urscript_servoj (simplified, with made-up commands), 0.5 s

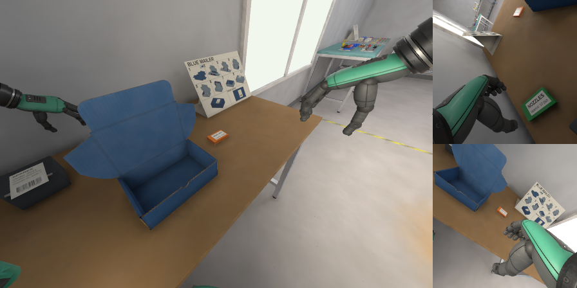R joints 90 60 -52 110 100 -83 -4, 471 -169 240, 0 0 -100, 57 82 0, 70, tips 15 4 124, 21 89 125, 4 90 126, -12 90 122, -27 91 108. L joints 70 78 -40 51 103 -78 -82, 505 656 133, 23 24 -94, -71 71 1, 73, tips 15 -3 124, 21 -90 126, 4 -91 125, -12 -91 122, -27 -93 108. Torso joints 220. Base. Camera 156 17 419, 74 15 -65, 18 -98 -3
right: servoj([1.5688, 1.0438, -0.9060, 1.9186, 1.7393, -1.4550, -0.0756])
right: rq_move(69)
right: set_thumb([0.015, 0.004, 0.124])
right: set_index([0.021, 0.089, 0.125])
right: set_middle([0.004, 0.090, 0.126])
right: set_ring([-0.012, 0.090, 0.122])
right: set_little([-0.027, 0.091, 0.108])
left: servoj([1.2228, 1.3557, -0.6900, 0.8953, 1.7959, -1.3530, -1.4395])
left: rq_move(61)
left: set_thumb([0.015, -0.003, 0.124])
left: set_index([0.021, -0.090, 0.126])
left: set_middle([0.004, -0.091, 0.125])
left: set_ring([-0.012, -0.091, 0.122])
left: set_little([-0.027, -0.093, 0.108])
set_torso([0.220])
set_base([0.000, 0.000, 0.0000])

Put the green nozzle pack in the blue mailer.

right: rq_move(68)
right: set_index([0.021, 0.090, 0.125])
left: servoj([1.0864, 1.3634, -0.6920, 0.8967, 1.8860, -1.2480, -1.4987])
left: set_index([0.021, -0.091, 0.126])
set_base([0.000, 0.000, 0.0001])
